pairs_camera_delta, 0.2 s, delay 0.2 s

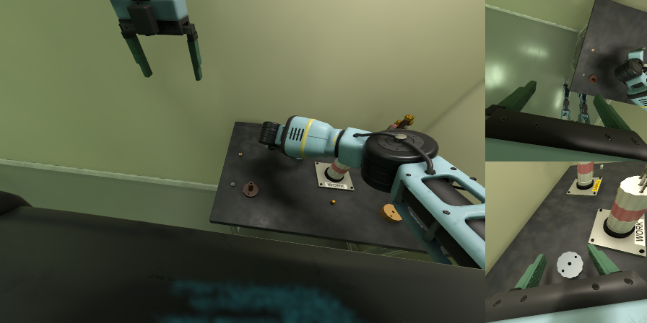R 244 -57 670, 73 15 67, 37 73 -58, 80. L -158 -202 363, 0 62 79, 99 10 -8, 110. Base. Camera 556, 0 -62 -79

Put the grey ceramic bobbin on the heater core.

R: position x=+0 y=+9 z=+12 rotation rx=+0.0 ry=-0.1 rz=-0.1 | L: position x=+0 y=+0 z=+0 | base forward=+0 left=+0 turn_left=+0.0
